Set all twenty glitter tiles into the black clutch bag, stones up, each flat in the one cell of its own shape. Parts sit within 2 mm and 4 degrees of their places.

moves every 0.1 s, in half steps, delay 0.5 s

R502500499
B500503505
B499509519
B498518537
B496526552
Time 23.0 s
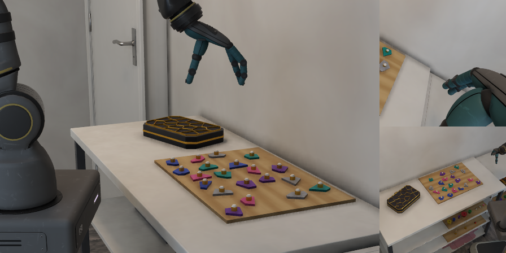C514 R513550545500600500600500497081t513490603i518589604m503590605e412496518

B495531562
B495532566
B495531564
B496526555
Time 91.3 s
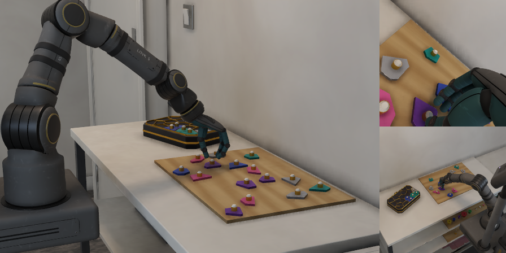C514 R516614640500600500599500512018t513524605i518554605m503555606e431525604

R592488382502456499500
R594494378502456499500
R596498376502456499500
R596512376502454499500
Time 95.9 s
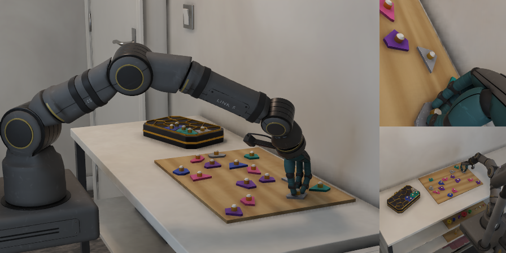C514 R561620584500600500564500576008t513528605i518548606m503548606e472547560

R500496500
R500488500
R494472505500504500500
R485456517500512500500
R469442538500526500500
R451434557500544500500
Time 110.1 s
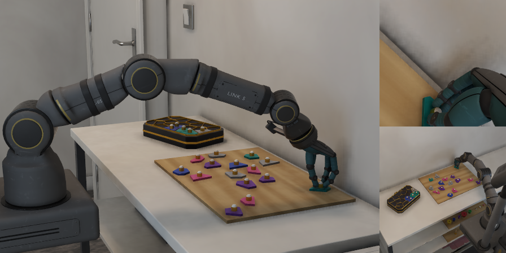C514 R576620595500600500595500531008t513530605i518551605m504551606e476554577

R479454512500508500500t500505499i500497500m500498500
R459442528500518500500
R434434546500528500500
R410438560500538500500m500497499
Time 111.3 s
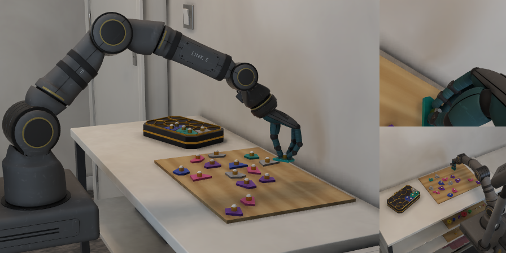C514 R551605611500600500600500496006t513530605i517549605m503549605e453530595

R369522583497556500500
R370536584497556500500
R369546586497556500500
R376550579500552500500
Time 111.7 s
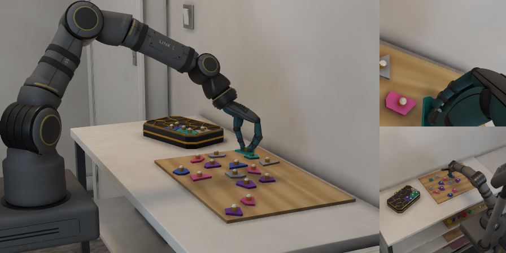C514 R530604625500600501594501466006t513530605i517549605m503549605e436528607

R389548572500546500500
R412542556498538501500
R436532542498528501500
R460524524500518503500t499508498
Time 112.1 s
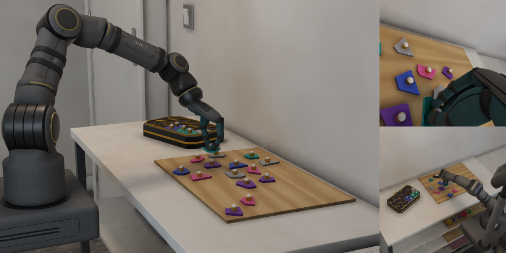C514 R509609639500600500579500438006t513530605i517549605m503549605e423532617

R480520514t499506498i500497499m501497499
R493516503
R498512501
R500508500
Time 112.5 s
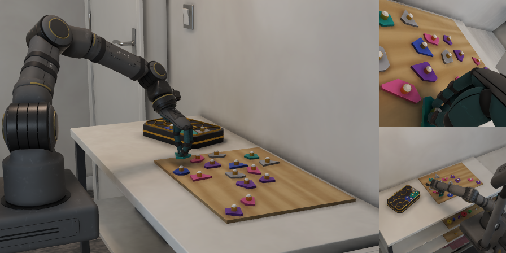C514 R493616649501600500562499422006t513530605i517549605m503549605e417539623

hold
R502502499
hold
hold
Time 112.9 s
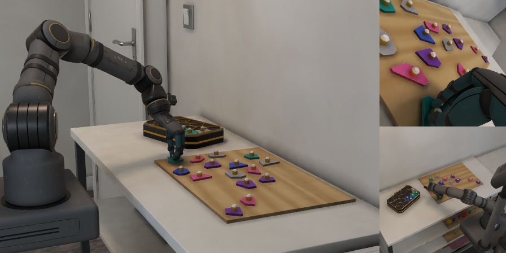C514 R490619651500600500559500419006t512530605i518549605m503549606e417541624

Rt500507498
Rt500505499m500497499
R502500499t500502500i500499500m500499500
R502498499t500499500i500501500m500501500
Rt500499500i500502500m500502500
Rt500498500i500502500m500502500
Rt500497500i500503500m500503500
R502496499t500495500i500504500m500504500
R502484499
R502468496t500498499i500502500
R505458483
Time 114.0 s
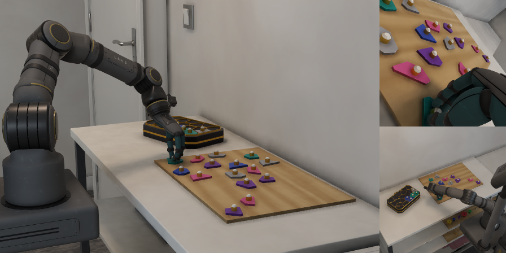C514 R490620651500600500559500419009t512529605i518550605m503551606e417541624

R508456465
R513456440m500500499
R519460418
R520482407
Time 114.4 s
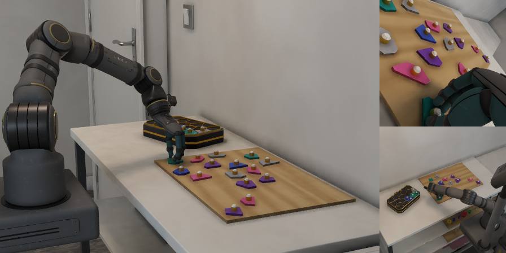C514 R490618651500600500559500419017t512524605i518554605m503554606e417540624

R520508407
R516524425
R513524446
R508516468
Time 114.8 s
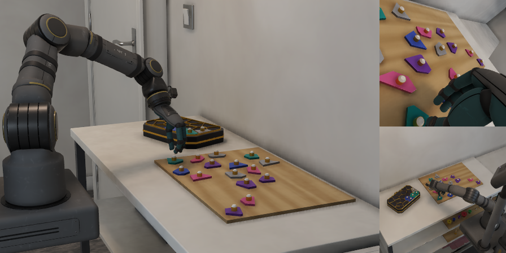C514 R491611645500600500559500419018t512525604i518554605m503555605e416534619

R505508483
hold
hold
hold
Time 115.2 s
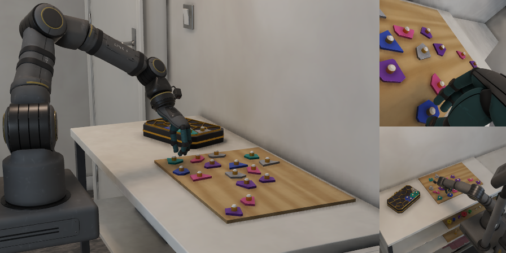C514 R494611632500600500559501419017t512525604i518554605m503555605e416530615

hold
hold
R502512499
R503524497
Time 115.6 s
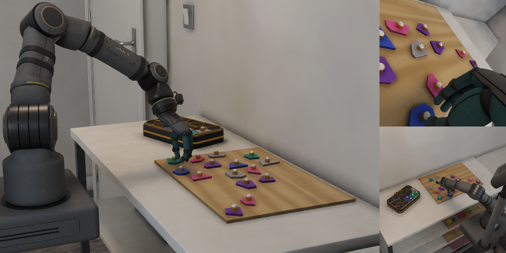C514 R495613628500600500559500419017t512525604i518554605m503555605e417530614

R503532497
R503530497
R502524499
R502516499
R502508499
hold
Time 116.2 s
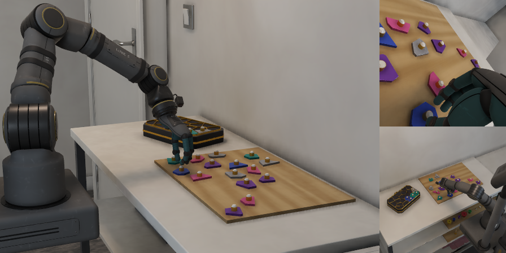C514 R495616628500600500559500419017t512525604i518554605m503555605e417531616

hold
hold
Rt501504499i500497499m500499500
Rt501506499i500496499m500498500
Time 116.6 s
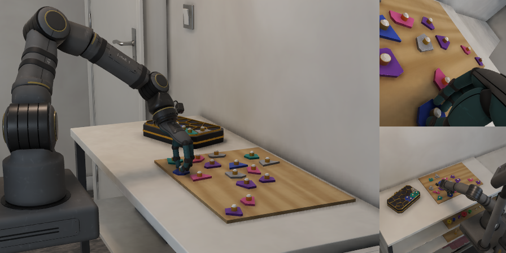C514 R495620628500600500559500419017t512525604i518554605m503555605e418533617

hold
Rt500497501i500502501m500501500
Rm500501500
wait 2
Rt500502500i500498500m500498500
Rt500505500i500495500m500496500
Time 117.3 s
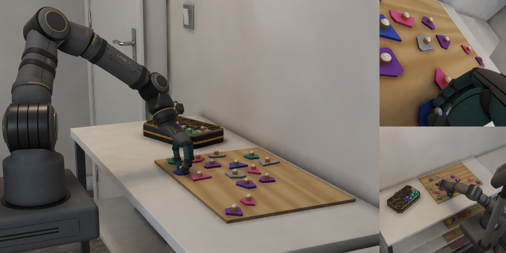C514 R495620628500600500559500419010t513529603i518551604m503553605e418533617

hold
Rt500504500i500495500m500496500
Rt500504500i500495500m500496500
Rt500499500i500499500m500495500
Rt500503499i500498499m500500499
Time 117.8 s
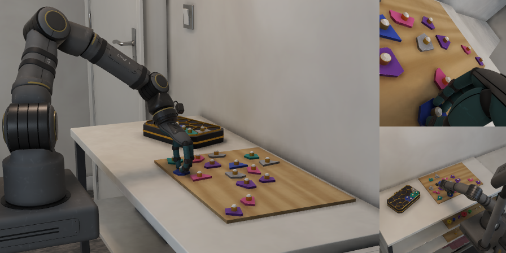C514 R495620628500600500559500419013t513526604i518552605m503553605e418533617

Rt501508497i499496498m500500499
R502500499
R502490496m500498500
R502478496t500506499i500496499
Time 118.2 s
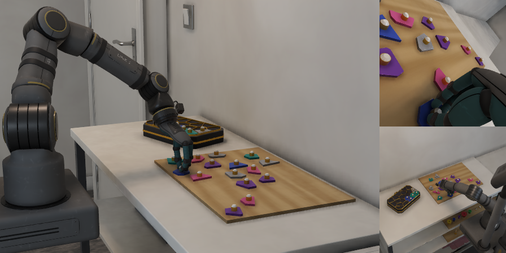C514 R495620628500600500559500419007t513529605i518548606m503549606e418532617

R502454499t500504499
R502434499i500496499
R502424499
R500428497i500497499
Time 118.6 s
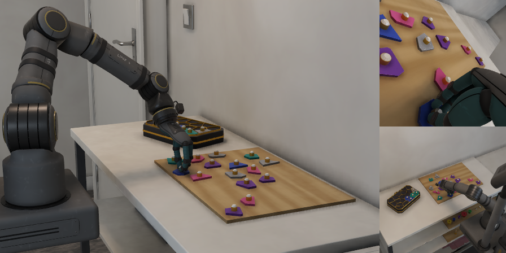C514 R495619628500600500559500419006t513530604i517548605m503550605e418532617

R502450499
R502474499t500506499m501498499
hold
hold
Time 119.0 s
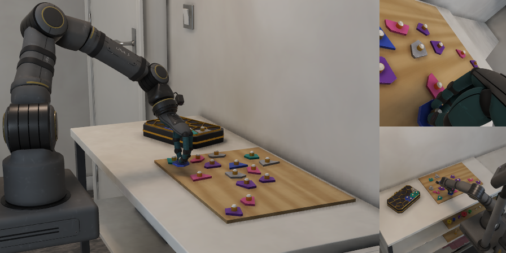C514 R495611628500600500559500419006t513530604i518548605m503549606e416529613

hold
hold
B500506500
Rt501506498 B500517500
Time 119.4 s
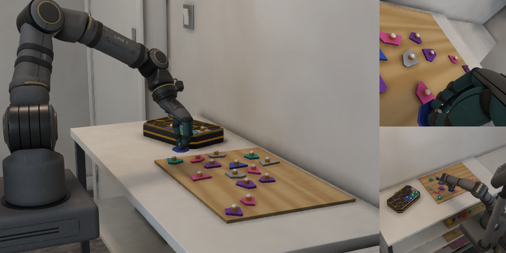C514 R495604628500600500559500419006t513530605i518547605m504549606e416526610

Ri499496499 B500531500
B500542500
Rm500497498 B500552499
B500559499
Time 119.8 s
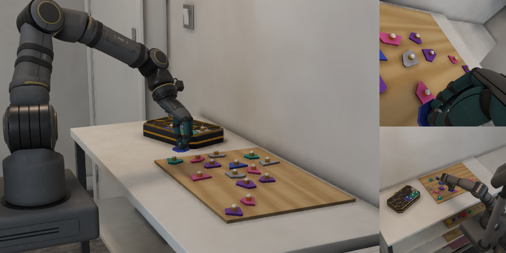C514 R495604628500600500559500419006t513530605i518548605m504550606e416526611

B500564499
B500566500
B500566500
B501563499
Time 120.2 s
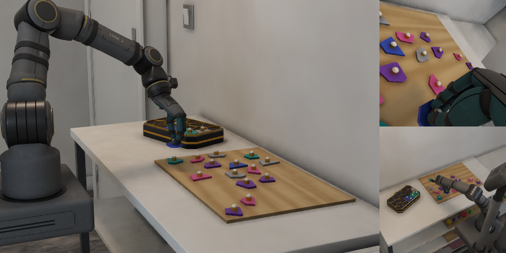C514 R489604643500600500559500419006t513530605i518548606m504549605e410526626

B501558499
B500550500
B500540500
B500529500
